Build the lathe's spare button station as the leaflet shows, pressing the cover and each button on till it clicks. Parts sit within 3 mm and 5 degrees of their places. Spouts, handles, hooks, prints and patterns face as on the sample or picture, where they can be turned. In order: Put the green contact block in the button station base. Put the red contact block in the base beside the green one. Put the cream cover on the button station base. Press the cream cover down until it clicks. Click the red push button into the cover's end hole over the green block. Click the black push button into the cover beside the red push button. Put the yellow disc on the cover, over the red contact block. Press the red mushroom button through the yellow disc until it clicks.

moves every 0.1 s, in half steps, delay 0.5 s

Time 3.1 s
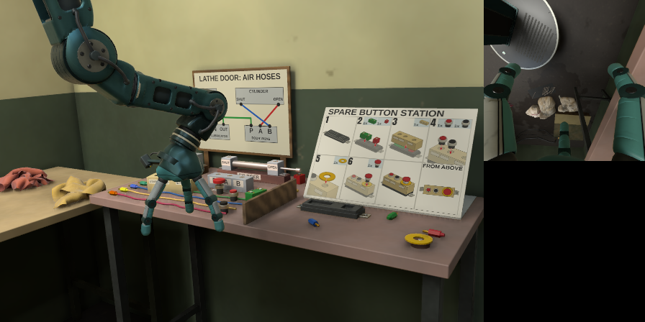C512 R464579475500600500587500549148t500416653i573542653m427542653e431494447

hold
R500500503503496500500t500506500i495497500m505497500
R503502508507492498500t500512500i490494500m510494500
R504502517513484498500t500511500i490494500m510494500
R503502524517476496500t500508500i491495500m509495500
R502502528521472494500t500506500i491495500m509495500
R502500528524470494500t500505500i491495500m509495500
R502498528524470494500t500506500i491495500m509495500
R500498527521468494500t500507500i491495500m509495500
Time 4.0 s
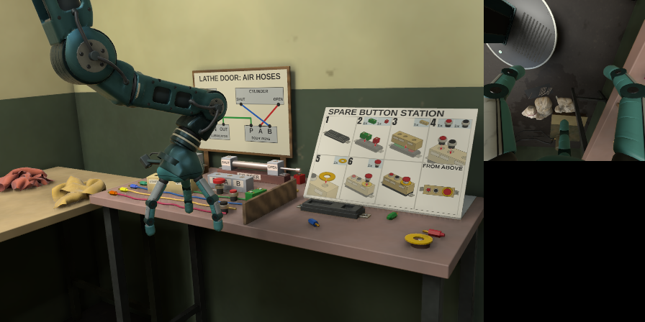C512 R464579476500600502586498552138t500423653i567539653m433539653e431495447

R497498527518468495500t500508500i490494500m510494500
R497496527517468493500t500508500i490494500m510494500
R497494524518468492500t500508500i490494500m510494500
R497494521518466492500t500508500i490494500m510494500
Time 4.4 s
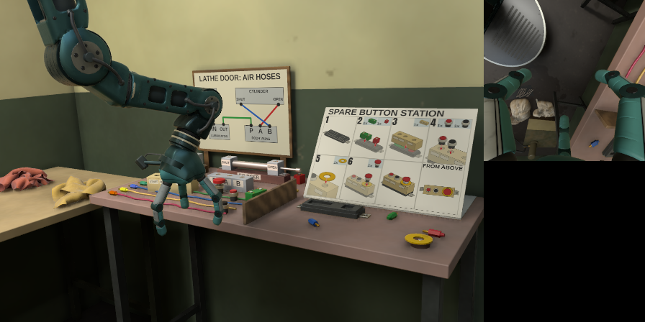C512 R465579483502598520572485568111t500433653i554531653m446531653e429495446

R494494519517466493500t500508500i489494500m511494500
R493492520517466493500t500510500i489494500m511494500
R493492517514466494500t500512500i495497500m505497500
R492494515514466494500t500512500i495497500m505497500
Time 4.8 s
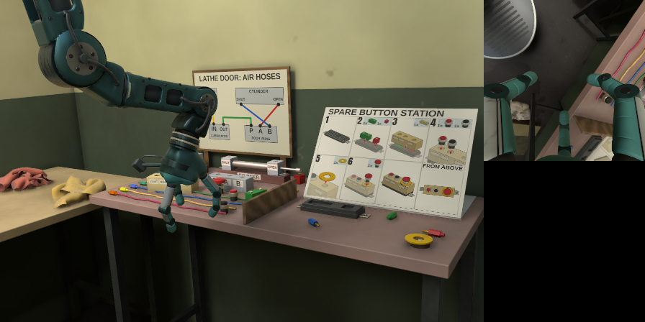C512 R465579488500595531556474579089t500442653i544525653m456525653e427495445

R491494513512466492500t500513500
R491492513512466492500t500504499i493496498m507496498
R491490513512464492500t500512496i483490493m517490493
R489492509511464491500t500504499i497498499m503498499
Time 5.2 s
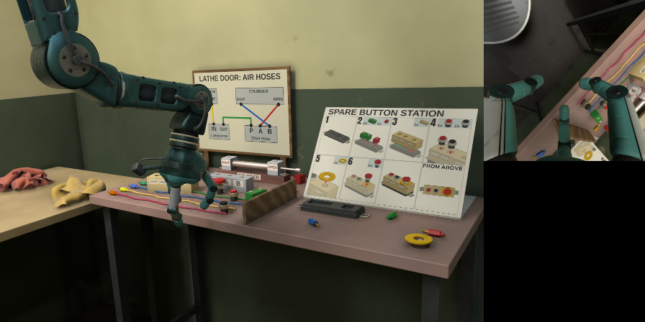C512 R463577494495590544530460586059t500455653i530517653m470517653e425496443

R489494506509464490500t500509498i494496498m506496498
R490494505509466490500t500497502i509505503m491505503
R490492505509466490500
R490492502508464491500
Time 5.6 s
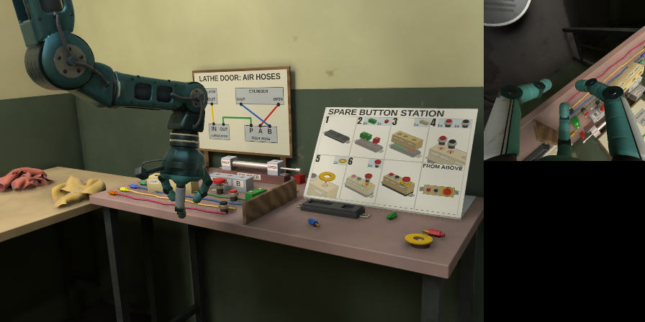C512 R461575497487586549505451587042t500467652i524514652m476514652e423496442

R492494501506464490500
R492494501505464488500
R493494499505464488500
R494494498505464488500
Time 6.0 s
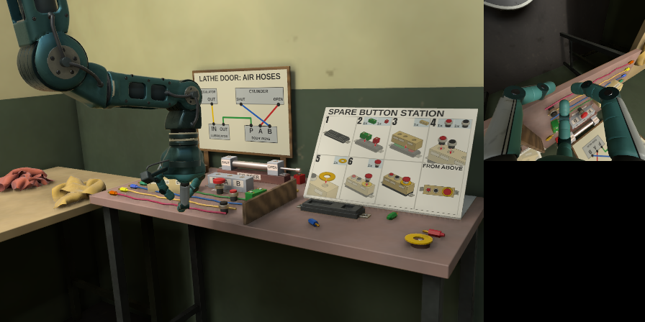C512 R459574498480584551479445581033t500473652i521512651m479512651e421496440

R493494496503464487500
R494494495502466489500
R497494495502466489500
R498496493502464486500
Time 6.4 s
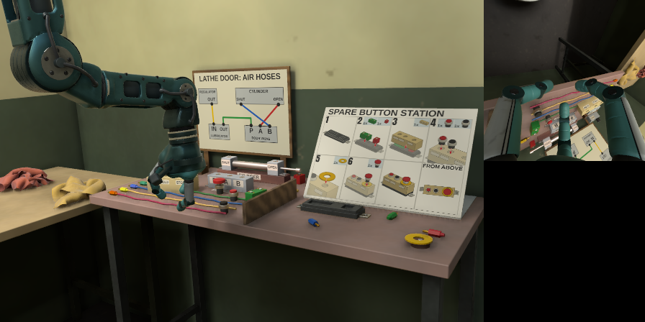C512 R457572498474583549457444571042t500470653i525515652m475515652e419497439

R498496493500464484500
R498496490499466486500
R501494490499466486500
R504494490499466486500
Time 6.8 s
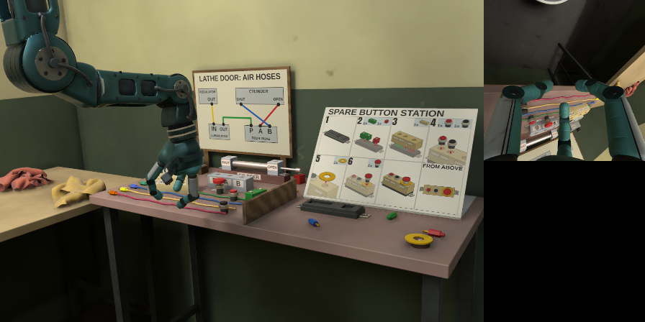C512 R455571497468585543433448553042t500470653i525515652m475515652e417497437

R505494491498466485500
R506496490498466485500
R506494490496466483500
R509492490496466483500
